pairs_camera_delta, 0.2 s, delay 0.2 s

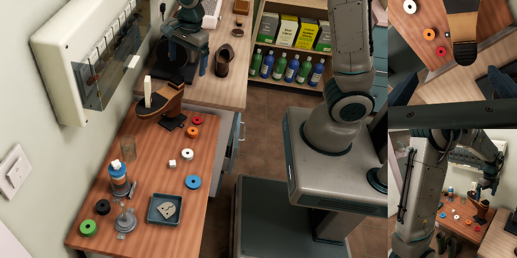R -21 -203 938, -7 68 73, -79 -49 38, 107. Camera 790, 7 -68 -73

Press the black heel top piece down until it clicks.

position x=+32 y=-7 z=-22 rotation rx=-0.1 ry=+0.1 rz=-0.1 grip=+3
